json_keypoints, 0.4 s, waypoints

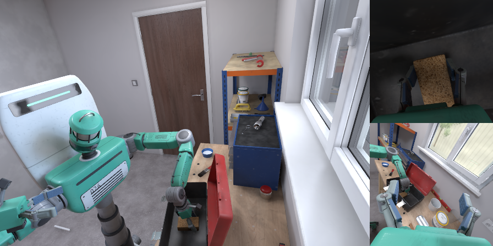R 368 -307 544, 56 82 -12, 82 -53 24, 116. L 535 122 23, 31 14 -94, 40 -92 0, 60. Base. Camera 930 -483 950, -48 77 -43, 87 48 -11
{"right": {"points": [300.3, -404.9, 559.0, 312.5, -271.0, 528.0, 423.4, -342.6, 560.6]}, "left": {"points": [497.6, 105.4, 135.4, 551.1, 85.0, 22.6, 519.2, 158.5, 22.6]}, "base": [0.0, 0.0, 0.000]}

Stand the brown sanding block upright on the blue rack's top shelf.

{"right": {"points": [300.3, -405.0, 559.0, 312.5, -271.1, 528.0, 423.4, -342.7, 560.6]}, "left": {"points": [482.9, 100.8, 274.8, 534.6, 84.6, 162.0, 506.3, 149.4, 162.0]}, "base": [0.0, 0.1, 0.000]}
